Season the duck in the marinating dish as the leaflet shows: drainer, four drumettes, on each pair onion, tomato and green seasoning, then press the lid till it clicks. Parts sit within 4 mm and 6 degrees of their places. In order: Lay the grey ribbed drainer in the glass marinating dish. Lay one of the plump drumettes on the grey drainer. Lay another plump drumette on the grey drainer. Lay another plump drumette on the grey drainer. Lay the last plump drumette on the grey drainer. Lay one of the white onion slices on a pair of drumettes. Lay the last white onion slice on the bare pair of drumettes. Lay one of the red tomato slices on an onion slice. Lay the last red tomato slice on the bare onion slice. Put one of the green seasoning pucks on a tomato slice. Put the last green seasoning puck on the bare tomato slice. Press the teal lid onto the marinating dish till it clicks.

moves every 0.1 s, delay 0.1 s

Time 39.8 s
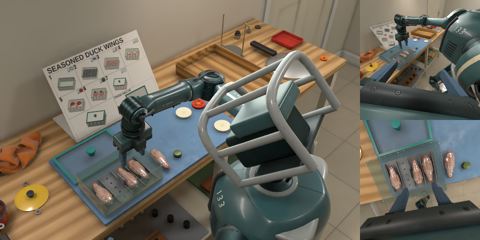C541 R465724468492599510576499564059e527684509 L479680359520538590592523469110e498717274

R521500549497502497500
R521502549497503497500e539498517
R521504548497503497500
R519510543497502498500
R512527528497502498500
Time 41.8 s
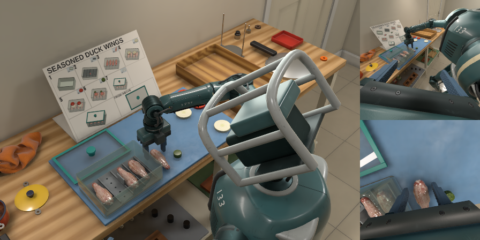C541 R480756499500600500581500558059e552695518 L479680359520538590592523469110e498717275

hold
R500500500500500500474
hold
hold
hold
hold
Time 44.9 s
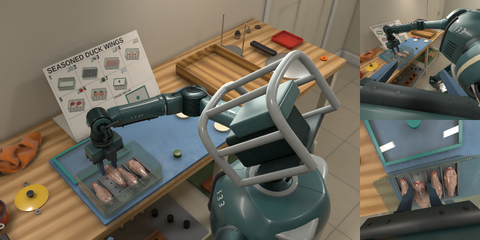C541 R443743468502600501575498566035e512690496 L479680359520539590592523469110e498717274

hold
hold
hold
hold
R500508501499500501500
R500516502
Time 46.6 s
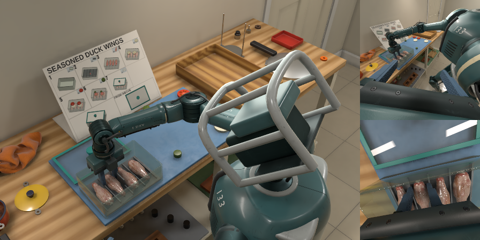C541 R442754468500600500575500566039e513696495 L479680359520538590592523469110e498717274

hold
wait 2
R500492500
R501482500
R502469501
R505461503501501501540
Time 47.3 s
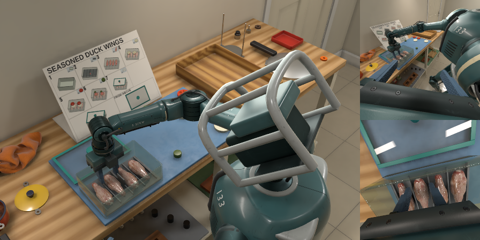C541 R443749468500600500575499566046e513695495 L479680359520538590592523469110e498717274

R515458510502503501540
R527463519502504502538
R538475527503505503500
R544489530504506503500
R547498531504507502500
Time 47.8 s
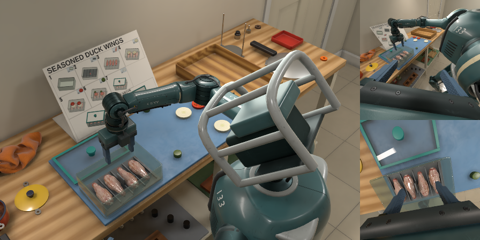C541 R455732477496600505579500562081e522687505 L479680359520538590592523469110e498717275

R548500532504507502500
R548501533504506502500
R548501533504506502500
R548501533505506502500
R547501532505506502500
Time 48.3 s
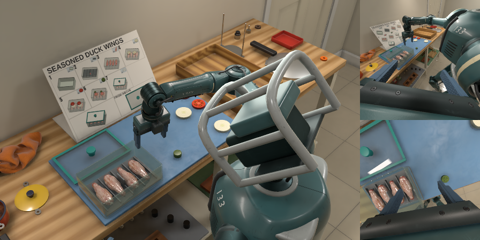C541 R479731493492599513585500552088e548687518 L479680359520538590592523469110e498717275

R548501532505507502500
R548501533504507502500
R548501533504506502500
R547503532505506502500
R546506531505506502500
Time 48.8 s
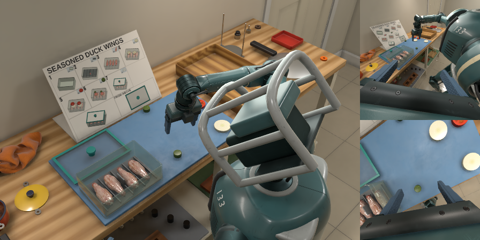C541 R504732510490597522591500542088e579684520 L479680359520538590592523469110e498717275

R547509531505506501500
R547513532505506501500
R546516531505506501500e547489478
R545519530505506502500e543490475
R543519529505506502500
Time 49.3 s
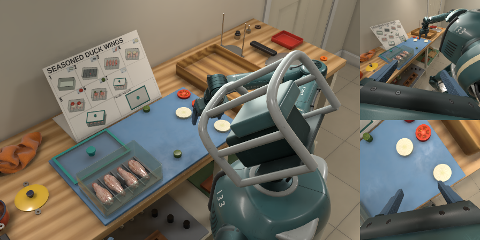C541 R529738526490594532595499532088e607678511 L479680359520538590592523469110e498717274

R539517526
R533514522502502500500
R521509514
hold
hold
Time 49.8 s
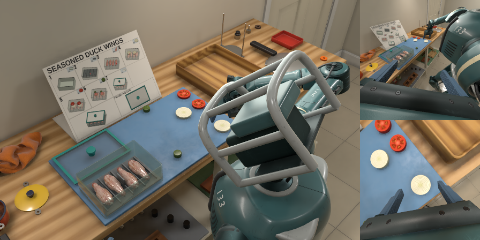C541 R545745536490593536596500527088e621673500 L479680359520538590592524469110e498717274

hold
R498514503
R496527506499500499500
R496532506
R498525504
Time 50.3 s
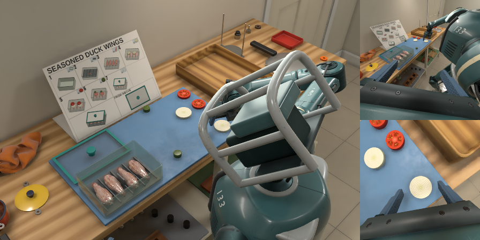C541 R544752538491593535596499527088e618674503 L479680359520538590592523469110e498717274

R500514502
hold
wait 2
R500500500500500500475
hold
hold
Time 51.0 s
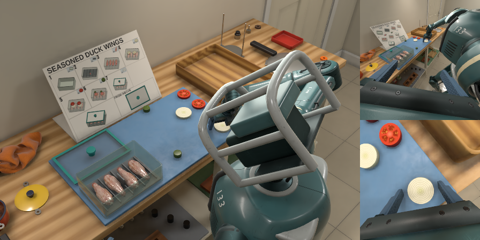C541 R544757538491593535596499527086e615674505 L479680359520538590592523469110e498717274

hold
hold
hold
hold
hold
R489490491
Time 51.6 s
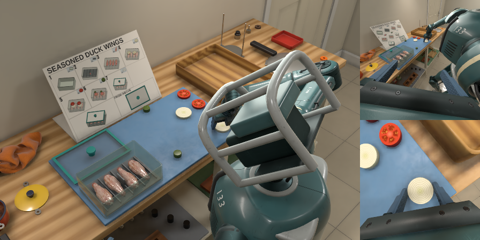C541 R543757538491593535596499527064e615675505 L479680359520538590592523469110e498717274

R478479481500499500500
R468471474500494501500
R464469472500490500500
R461469470500487500500
R460471468500485500500
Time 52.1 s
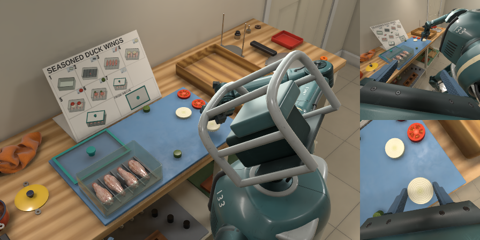C541 R530745528488593534593499536064e611676508 L479680359520538590592524469110e498717274

R459474467500485500500
R459478467500485500500
R457481466500485500500
R457485465500485500500
R455488465500485501500e449505513
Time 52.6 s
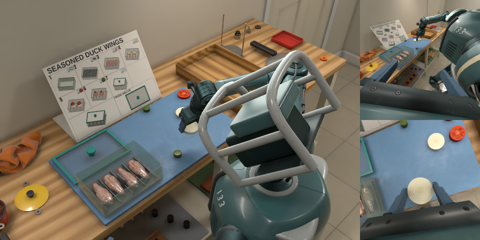C541 R508733511479593530580499560064e594682517 L479680359520538590592523469110e498717274

R455492464500485501500
R455495463500485500500
R455498463500484500500
R454499463500484500500
R455500463500485501500
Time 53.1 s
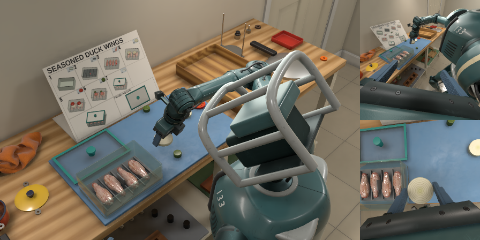C541 R484730492471593523560499580064e566685521 L479680359520538590592523469110e497717274

R455501463500485501500
R455503464500485501500
R455506464500485500500e453502483
R456510463500486500500
R457514464500489501500
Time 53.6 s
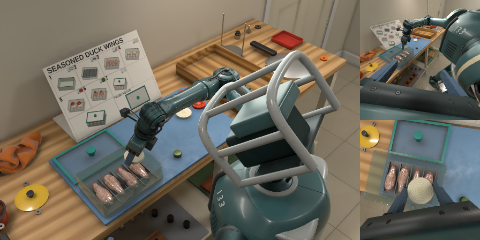C541 R461732473466593515537498593064e539687515 L479680359520539590592523469110e497717274

R459518466499493501500
R464520472
R472519478
R484513488
R495505496
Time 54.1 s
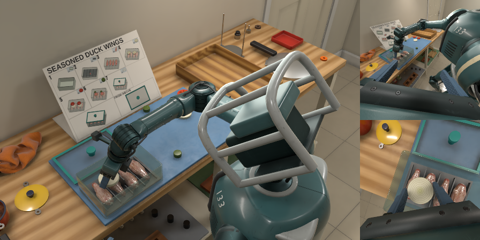C541 R443741458465593511529499596064e520692502 L479680359520539590592523469110e497717274

R500500501
hold
hold
hold
R500509501
R500518502
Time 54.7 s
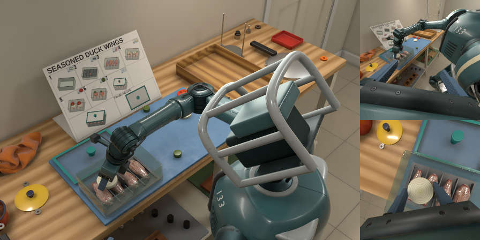C541 R442742458464593511529499596064e518692501 L479680359520538590592523469110e497717274

R500520502
R500515501
R500507500500499500500
R500503499
hold
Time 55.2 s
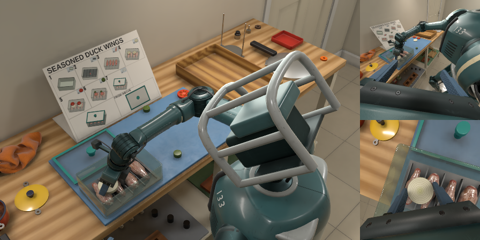C541 R442749458464593511528499596064e519696501 L479680359520538590592523469110e497717274

R500500500
R500500500500500500510
hold
hold
hold
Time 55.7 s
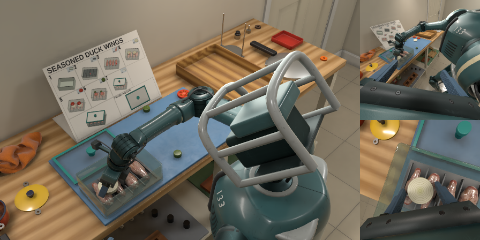C541 R442749458464593511528499596074e519696501 L479680359520538590592523469110e497717274

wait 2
R501492501
R502483503
R505473508500501500500
R510468516500502500514
R518468528500506500500
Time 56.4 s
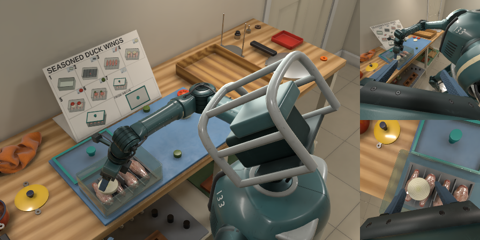C541 R444741461465593511529499596074e520693502 L479680359520538590592523469110e497717274

R524474538500511500500
R528482545500516500500e534488523
R530490547501517500500
R531496548501517500500
R531499548501517501500
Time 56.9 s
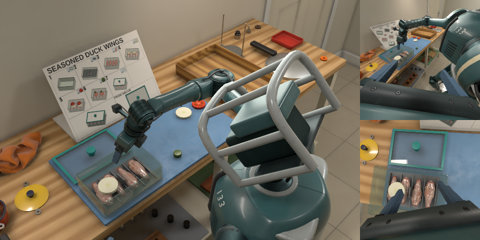C541 R457731481467592520550499587088e534687513 L479680359520538590592523469110e498717274

R531500549501518501500
R531500549501518500500
R531501548500517500500
R531502548500517500500
R532504548501517500500e535495505
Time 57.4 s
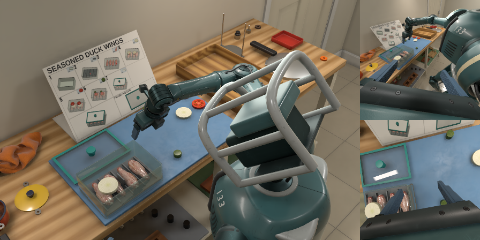C541 R473731506474592530574500567088e555686519 L479680359520538590592523469110e498717274

R531505547501517500500
R531507547501517500500
R531510547501517500500
R530512546501517500500
R531514547501518500500
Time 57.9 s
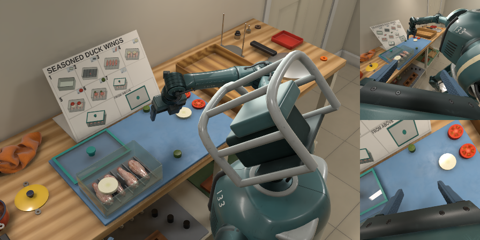C541 R490735531484591538591499541088e572685521 L479680359520538590592523469110e498717274

R530515545501517500500
R530517544501516500500
R527517539501511500500
R522515532501505500500
R512509520501502500500
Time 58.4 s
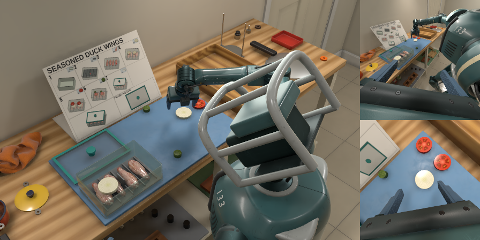C541 R505743553494591541599499517088e582685520 L479680359520538590592523469110e498717274

R504503507
hold
hold
R498514503500499501500
R497528506
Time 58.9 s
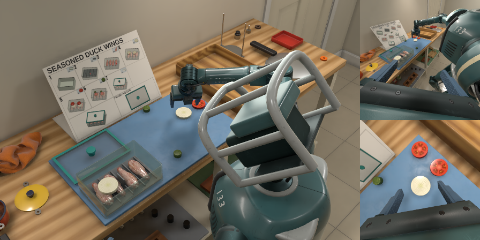C541 R507745556494590542599499516088e583685519 L479680359520538590592523469110e498717274

R498533506
R498525505
R500515503
hold
hold
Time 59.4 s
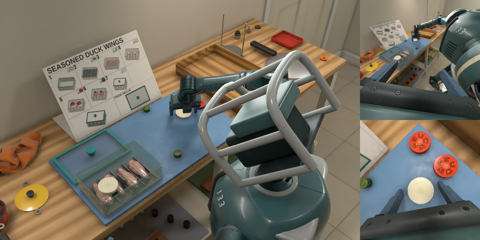C541 R506757558494591542599499517088e581688519 L479680359520538590592523469110e498717274

hold
hold
R500500500500500500475
hold
hold
hold
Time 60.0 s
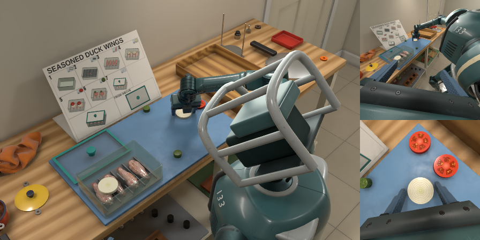C541 R506757558494591542599499517069e581688519 L479680359520538590592523469110e498717274

hold
hold
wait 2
R495487491
R491473482500498500500
R486462475500492500500e501489501
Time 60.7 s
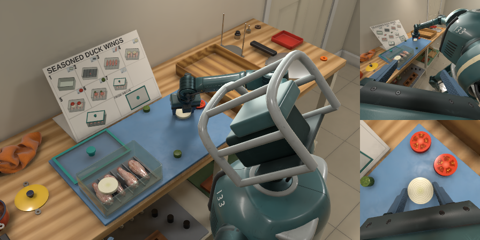C541 R505754556493591542599499517064e581688519 L479680359520539590592523469110e498717274

R484459471500486500500
R482459468500481500500
R482462466500478500500
R480466463500478500500
R478469460500478500500
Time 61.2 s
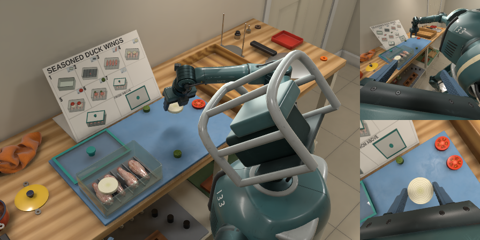C541 R496734540481590538589500545064e582684520 L479680359520538590592523469110e498717275

R476474457500478499500
R475478454500477499500
R474484453500478500500
R474489451500478500500
R474493450499478500500e474498501
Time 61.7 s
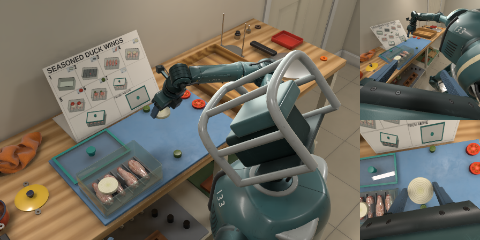C541 R483722517468591528565499576064e574683521 L479680359520538590592523469110e498717275

R474497449499477500500e473497500
R474501450500477500500
R475505451500478500500
R475510451500478500500
R477517454500480500500
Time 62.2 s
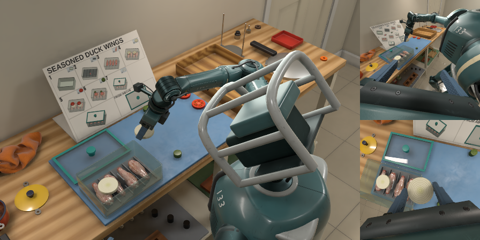C541 R470722491460591513529499596064e558683520 L479680359520538590592523469110e497717274

R479528459499485500500
R483537468499492500500
R490539481
R495536490500499501500
R499521497e500506499
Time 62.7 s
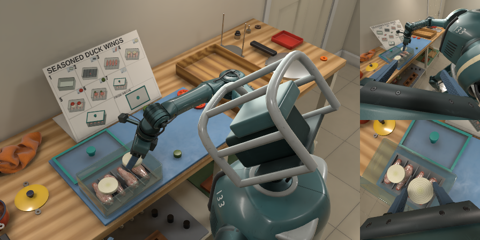C541 R461738475459591505511499599064e545690516 L479680359520538590592523469110e497717274

hold
hold
hold
R500509501
R500517501500500499500
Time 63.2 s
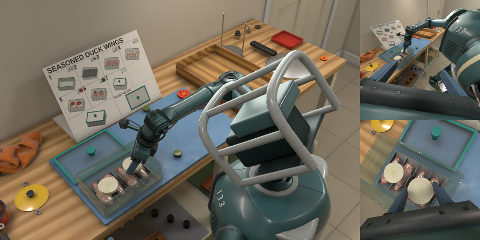C541 R461742474458591505511499599064e545692516 L479680359520538590592523469110e498717275

R500519501
R499513500
R500507500
hold
hold
